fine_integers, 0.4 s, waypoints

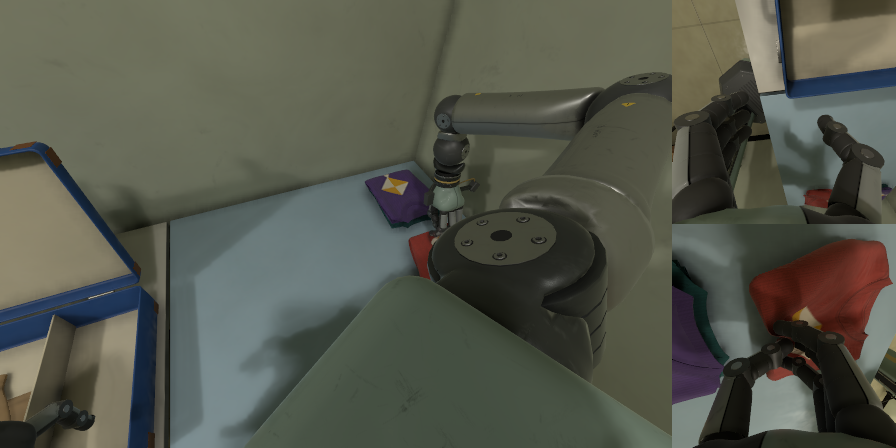R 223 -626 829, -23 11 -97, -87 43 25, 0, tips 0 1 140, 23 -2 142, 0 16 149, -23 -3 142. L 369 166 941, 0 -9 -100, 78 -62 6, 79, tips 0 50 145, 23 -47 146, 0 -47 146, -23 -47 147. Base. Head -49 49. Camera 105 -61 1430, 43 -49 -75, -75 -66 0
22308,-62568,82927,15786,-25325,-3198,0,0,88,14008,2303,-201,14201,0,1555,14870,-2303,-342,14156,36852,16581,94139,27561,13261,-671,7924,0,4951,14465,2303,-4734,14645,0,-4743,14633,-2303,-4722,14673,0,0,0,-8476,8508

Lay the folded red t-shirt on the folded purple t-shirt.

22930,-62885,84154,15894,-25503,-2776,0,0,1312,13235,2303,-314,14139,0,-567,14037,-2303,-390,14140,36847,16564,94143,27551,13256,-679,7944,0,4989,14462,2303,-4722,14643,0,-4758,14631,-2303,-4736,14671,5,10,4,-8469,8508
